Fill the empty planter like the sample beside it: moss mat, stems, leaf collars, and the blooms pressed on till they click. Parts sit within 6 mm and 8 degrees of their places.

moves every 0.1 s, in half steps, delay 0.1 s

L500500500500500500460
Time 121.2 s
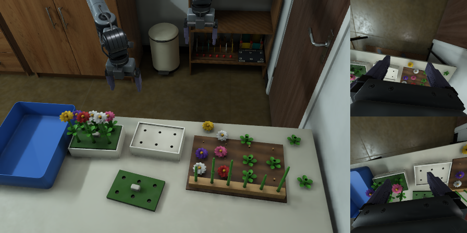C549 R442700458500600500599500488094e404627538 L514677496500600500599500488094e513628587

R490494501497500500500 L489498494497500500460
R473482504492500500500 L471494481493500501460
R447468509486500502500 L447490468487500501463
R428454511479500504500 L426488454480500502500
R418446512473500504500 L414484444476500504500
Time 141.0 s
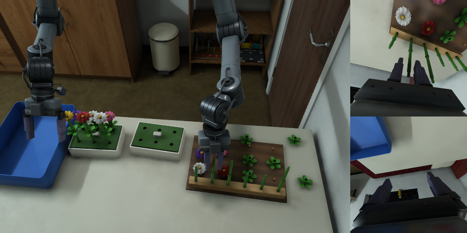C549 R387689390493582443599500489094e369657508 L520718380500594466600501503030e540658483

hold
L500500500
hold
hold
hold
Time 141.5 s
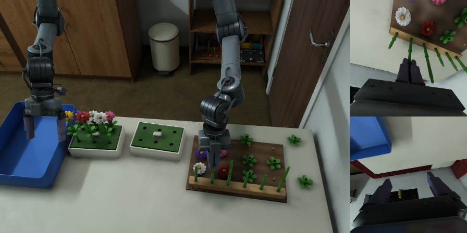C549 R387689390493582443599500489094e369657508 L520718380500594466600501503008e540658484

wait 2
L499480499
L499460499
L499456499
L496460504500502500500
L483470517500504500500
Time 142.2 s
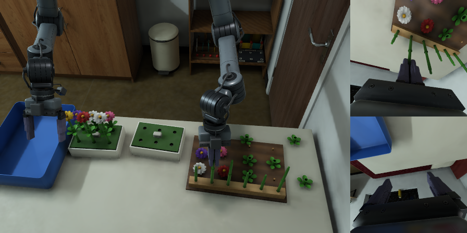C549 R387689390493582443599500489094e369657508 L520711380500594466600501503007e535659484

L467480532501508499500
L444484548501514499500
L426484559500518500500
L418484564500518500500
L415486561500518500500
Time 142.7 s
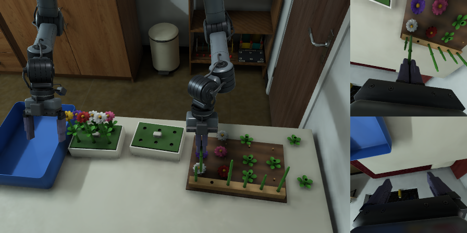C549 R387689390493582443599500489094e369657508 L508704390497594466600500492007e529660492

L412488559500518500500
L411488557500518500500
L409490558500518500500
L408492557500518503500
L408494554500518503500
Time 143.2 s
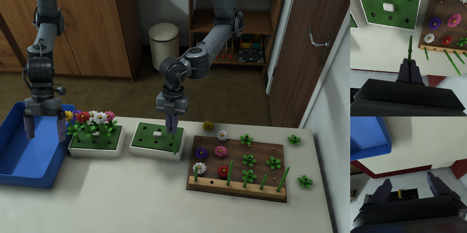C549 R387689391493582443599500489094e369657508 L481700408492594467596499474007e544656491

L405496554501518501500
L408498551500518500500
L412500547500518500500
L431502535500514500500
L447504526501510501500
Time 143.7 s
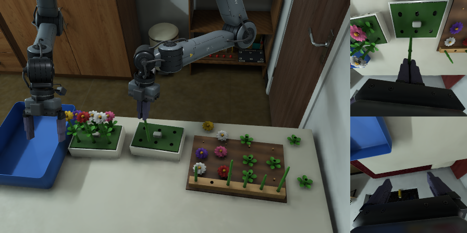C549 R387689390493582443599500489094e369657508 L459700421487594468591499459007e546656476

L470512515
L489518505
L499512499
hold
hold
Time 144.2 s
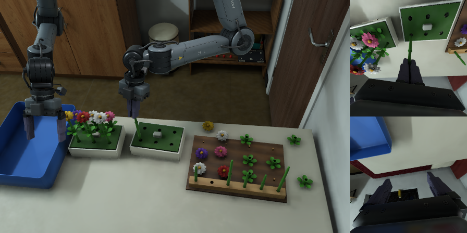C549 R388689390493582443599500489094e369657508 L451703425485594469590500456007e543656470

hold
L500500500
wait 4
L500512500
L500524500
L500526500
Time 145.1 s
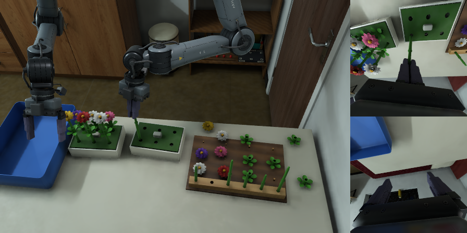C549 R387689391493582443599500489094e369657508 L451705425485594469590500456007e545655467

L500528500e508488465
L500532500e508488462
L501532499e508488465
L501532501
L500528500
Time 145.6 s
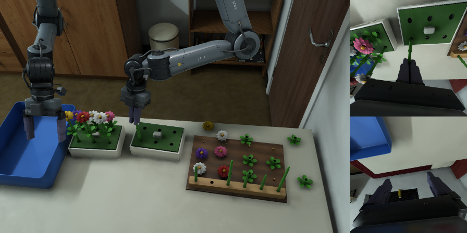C549 R387689390493582443599500489094e369657508 L451713425485594469590500456007e547652457

L500516500
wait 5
L499502501
hold
hold
L499502501500500500519
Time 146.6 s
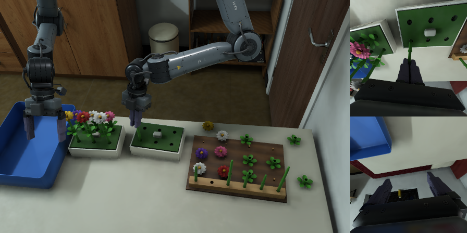C549 R388689390493582443599500489094e369657508 L451716425485594469590500456007e547651455

hold
hold
hold
hold
hold
